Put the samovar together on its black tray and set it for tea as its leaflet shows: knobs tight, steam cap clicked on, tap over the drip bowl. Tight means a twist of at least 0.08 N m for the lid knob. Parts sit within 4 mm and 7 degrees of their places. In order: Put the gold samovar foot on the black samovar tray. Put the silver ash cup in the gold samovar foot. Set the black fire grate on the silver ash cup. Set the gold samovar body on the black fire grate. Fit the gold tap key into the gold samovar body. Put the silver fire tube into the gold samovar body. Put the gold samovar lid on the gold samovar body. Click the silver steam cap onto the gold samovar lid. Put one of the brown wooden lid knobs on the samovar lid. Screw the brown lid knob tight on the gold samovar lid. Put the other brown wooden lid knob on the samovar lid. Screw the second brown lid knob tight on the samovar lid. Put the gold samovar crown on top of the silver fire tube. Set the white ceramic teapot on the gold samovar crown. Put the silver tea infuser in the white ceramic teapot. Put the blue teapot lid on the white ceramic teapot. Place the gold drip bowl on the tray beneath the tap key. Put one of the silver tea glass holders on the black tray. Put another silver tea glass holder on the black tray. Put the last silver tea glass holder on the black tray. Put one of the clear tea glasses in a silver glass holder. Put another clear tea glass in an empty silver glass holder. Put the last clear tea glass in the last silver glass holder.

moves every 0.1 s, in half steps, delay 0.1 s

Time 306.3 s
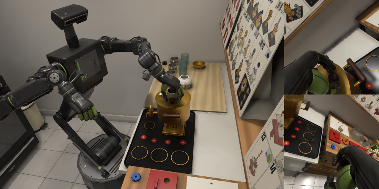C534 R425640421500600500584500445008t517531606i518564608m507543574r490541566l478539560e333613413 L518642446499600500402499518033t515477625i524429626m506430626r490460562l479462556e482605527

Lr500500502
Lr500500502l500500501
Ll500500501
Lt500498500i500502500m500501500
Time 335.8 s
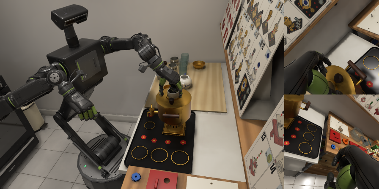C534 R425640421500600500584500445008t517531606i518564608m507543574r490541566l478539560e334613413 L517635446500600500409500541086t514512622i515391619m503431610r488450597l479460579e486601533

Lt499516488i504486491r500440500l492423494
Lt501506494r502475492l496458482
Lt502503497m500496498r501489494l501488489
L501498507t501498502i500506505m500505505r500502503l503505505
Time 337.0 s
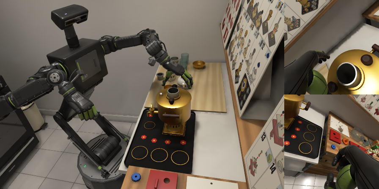C534 R425640422500600500584500445008t517531606i518564608m507543574r490541566l478539560e333613413 L529640474500600500405500532096t515521618i521388620m504386621r488385618l472390598e499604561

L539514600500490500500t500499500i501500499
L540514601502490501500t500495502i500501500m500501500e509510583
L539514600502490501500t500499500i500497499m500499500e504506580
L539514600500490500500t500497501i500499500m500501500e500510579
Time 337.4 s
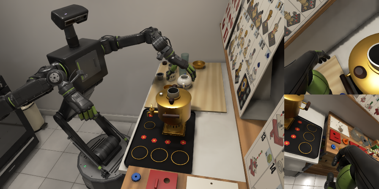C534 R425640422500600500584500445008t517531606i518564608m507543574r490541566l478539560e333613414 L538643495500600500403500524096t515519619i521389620m504387621r488385618l472390598e502607580

L539514598500490500500t500493502i500502501m500502501e496516579
L539516600500490500500t500491503i500505502e492510573
L539516600500490500500
L539514600500490500500t500507498i500497499m500497499
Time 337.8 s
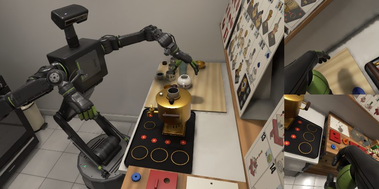C534 R425640422500600500584500445008t517531606i518564608m507543574r490541566l478539560e333613413 L546647516500600500401501517096t515512621i521391621m504389622r488385618l472390598e500610597

L539514598502488501500
L539514598502488501500
L539514598500490500500
L539514600500490500500
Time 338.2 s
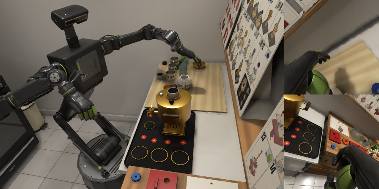C534 R425640422500600500584500445008t517531606i518564608m507543574r490541566l478539560e333613413 L554650535500600500400500510096t515519619i521387620m504386621r488385618l472390598e497612607

L539514598500490500500e475504550
L539514598500490500500e475500546
L538514598500490500500
L538514598500490500500
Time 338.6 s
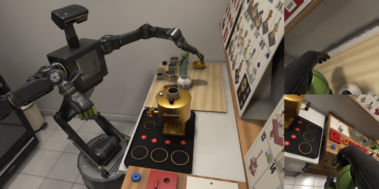C534 R425640422500600500584500445008t517531606i518564608m507543574r490541566l478539560e333613413 L564654559500600500400500501096t515520619i521387620m504386621r488385618l472390598e491614620

L538514598500488500500
L539514598501488498500
L538514596501490498500
L538514598500490500500
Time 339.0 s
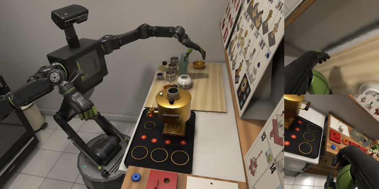C534 R425640422500600500584500445008t517531606i518564608m507543574r490541566l478539560e334613413 L573657580500600500400500493096t515520619i521387620m504386621r488385618l472390598e487616625

L538512598500490500500
L538512598501490498500
L538514598501490498500e503500499
L538516596501490498500e509500491
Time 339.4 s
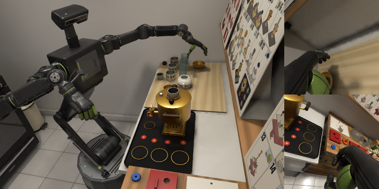C534 R425640422500600500584500445008t517531606i518564608m507543574r490541566l478539560e333613413 L582661601499600500401499486096t515520619i521387620m504386621r488385618l472390598e487617626

L537522593501488498500e513504482
L533536587501488498500e521512472
L527556571501490498500
L520574553501490498500
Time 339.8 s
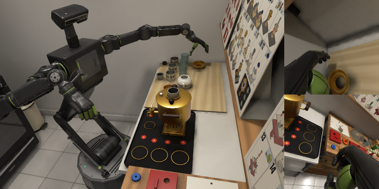C534 R425640422500600500584500445008t517531606i518564608m507543574r490541566l478539560e333613413 L589666619499600500402499479096t515520619i521387620m504386621r488385618l472390598e489618622

L511574529501492498500
L504560511500494500500
L500532500
L498510499
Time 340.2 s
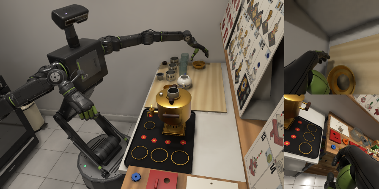C534 R425640422500600500584500445008t517531606i518564608m507543574r490541566l478539560e333613413 L592683627499600500404499473096t515520619i521387620m504386621r488385618l472390598e494625614

L498498499501500498500
hold
hold
hold
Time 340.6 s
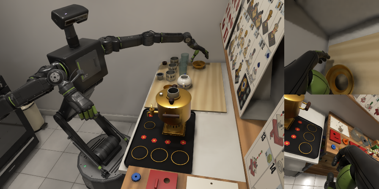C534 R425640422500600500584500445008t517531606i518564608m507543574r490541566l478539560e333613413 L592683627500600500404500473096t515520619i521387620m504386621r488385618l472390598e494625614

hold
L496496498
L495494496
hold
L497496497
hold
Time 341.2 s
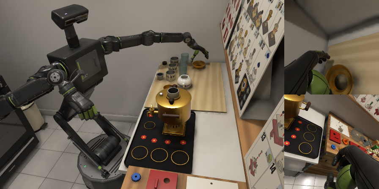C534 R425640422500600500584500445008t517531606i518564608m507543574r490541566l478539560e333613413 L592683626500600500404500473096t515520619i521387620m504386621r488385618l472390598e493625615

hold
L495518502
L494540504
L495544502
